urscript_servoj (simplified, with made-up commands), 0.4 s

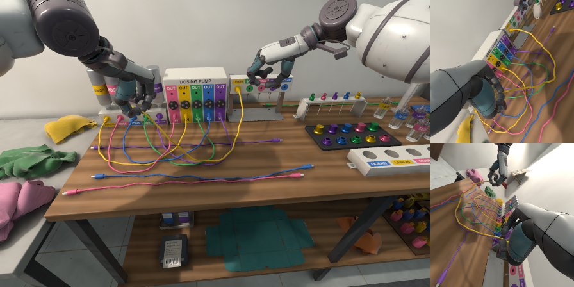R joints 130 50 -85 80 129 -61 -67, 870 -206 996, 26 21 -94, 6 97 24, 5, tips 24 40 133, 27 76 135, 9 54 93. L joints 145 53 -99 114 76 -66 36, 746 160 982, 4 14 -99, -88 46 3, 0, tips 23 -49 134, 28 -67 136, 9 -54 88. Torso joints 285. Base. Head -5 38. Camera 262 -7 1246, 78 -6 -62, -8 -100 0
right: servoj([2.2620, 0.8761, -1.4750, 1.3978, 2.2437, -1.0588, -1.1719])
right: rq_move(245)
right: set_thumb([0.024, 0.040, 0.133])
right: set_index([0.027, 0.076, 0.135])
right: set_middle([0.009, 0.054, 0.093])
left: servoj([2.5299, 0.9174, -1.7218, 1.9967, 1.3344, -1.1606, 0.6264])
left: rq_move(255)
left: set_thumb([0.023, -0.049, 0.134])
left: set_index([0.028, -0.067, 0.136])
left: set_middle([0.009, -0.054, 0.088])
set_torso([0.285])
set_base([0.000, 0.000, 0.0000])
set_head([-0.0805, 0.6661])

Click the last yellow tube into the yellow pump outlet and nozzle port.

right: servoj([2.2577, 0.8725, -1.4731, 1.3897, 2.2434, -1.0596, -1.1776])
right: set_thumb([0.024, 0.041, 0.133])
left: servoj([2.4793, 0.8635, -1.6892, 1.8683, 1.4682, -1.0054, 0.2534])
left: set_thumb([0.025, -0.054, 0.131])
left: set_index([0.028, -0.064, 0.134])
left: set_middle([0.009, -0.054, 0.089])
set_base([0.000, 0.000, 0.0004])
set_head([-0.0791, 0.6661])
